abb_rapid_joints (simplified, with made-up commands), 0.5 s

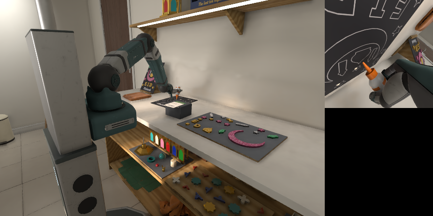R joints -26 60 86 -40 -102, 766 303 74, 98 -18 -9, 14 94 -32, 8, tips 15 32 124, 21 55 125, 4 55 124. Torso joints 615. Base. Camera -183 -641 379, 60 73 -32, 77 -64 -2
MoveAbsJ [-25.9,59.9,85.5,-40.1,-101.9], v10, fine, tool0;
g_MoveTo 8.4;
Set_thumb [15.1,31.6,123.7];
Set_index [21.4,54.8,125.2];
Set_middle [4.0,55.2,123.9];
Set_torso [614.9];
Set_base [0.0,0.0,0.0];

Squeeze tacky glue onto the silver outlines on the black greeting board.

MoveAbsJ [-26.0,61.2,85.4,-41.1,-101.9], v30, fine, tool0;
g_MoveTo 0.0;
Set_thumb [17.6,44.8,120.5];
Set_index [20.0,44.6,122.0];
Set_middle [4.2,52.6,122.9];
